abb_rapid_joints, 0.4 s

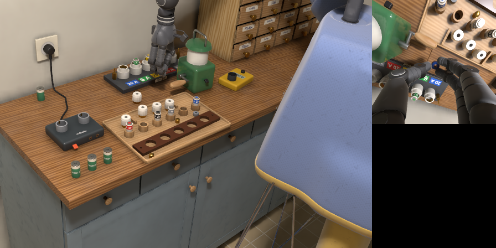R joints 122 25 -118 117 -65 19 84, 657 -61 976, -1 1 -100, -10 99 1, 10, tips 0 -17 177, 15 17 179, -15 14 178. Torso joints 628. Camera -201 1221 1817, 41 -71 -57, -83 -55 9
MoveAbsJ [121.5,25.1,-118.4,117.4,-64.5,19.1,83.7], vmax, fine, tool0;
g_MoveTo 9.7;
Set_thumb [0.0,-17.0,176.7];
Set_index [15.2,16.6,178.5];
Set_middle [-15.2,13.8,178.0];
Set_torso [627.8];

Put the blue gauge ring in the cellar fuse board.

MoveAbsJ [121.5,19.6,-124.3,101.7,-61.7,24.0,42.4], vmax, fine, tool0;
g_MoveTo 0.0;
Set_thumb [0.0,-14.7,176.0];
Set_index [15.2,13.7,177.2];
Set_middle [-15.2,12.5,177.7];
